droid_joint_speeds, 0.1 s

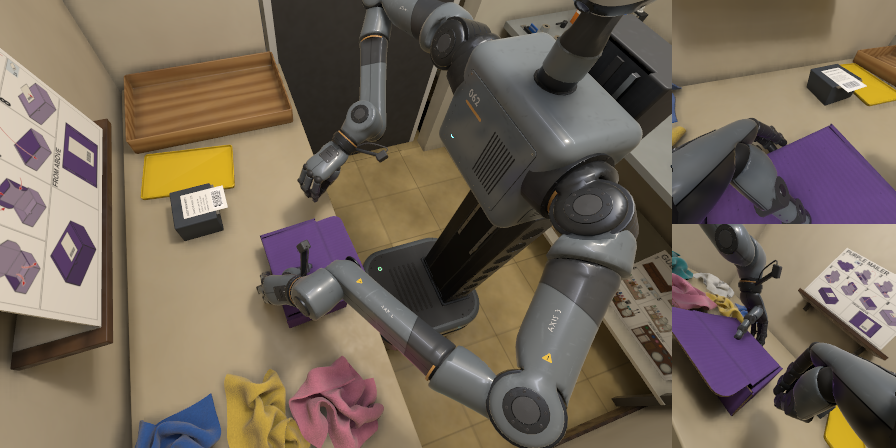R joints 22 86 -69 143 -19 -44 90, 426 -132 131, 31 12 -94, 86 38 33, 0, tips 17 41 123, 24 52 125, 6 51 124, -13 52 121. L joints 51 57 -72 109 60 -42 78, 544 35 76, -31 -52 -79, -95 10 31, 89, tips 17 6 124, 28 -99 125, 6 -100 125, -17 -100 121. Torso joints 678. Base. Camera 546 345 857, -17 -46 -87, -95 29 4

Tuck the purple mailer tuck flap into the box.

[1.76, 0.12, -1.70, 0.08, -0.04, -0.24, 0.64, 1.00, 0.000, 0.000, 0.000, 0.000, 0.000, 0.000, 0.000, 0.000, 0.000, 0.000, 0.000, 0.000, 0.03, 0.03, 0.02, 0.03, 0.06, -0.03, -0.01, 0.06, 0.000, 0.000, 0.000, 0.000, 0.000, 0.000, 0.000, 0.000, 0.000, 0.000, 0.000, 0.000, -0.024, 0.003, 0.000, 0.00]
